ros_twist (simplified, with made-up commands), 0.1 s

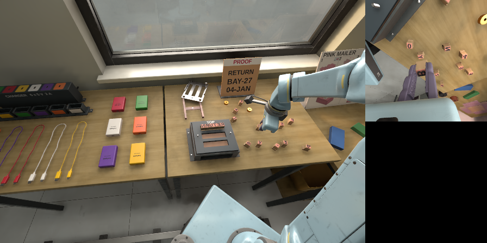R 463 184 127, 1 1 -100, 96 28 1, 18. Base. Camera -4 229 627, 45 35 -82, 62 -78 0

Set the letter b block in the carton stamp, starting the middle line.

twist: {linear: {x: -0.177, y: 0.201, z: 0.002}, angular: {x: 0.04, y: 0.03, z: 0.86}}
gripper: {position: 0.012}
cmd_vel: {linear: {x: 0.000, y: 0.000}, angular: {z: 0.00}}
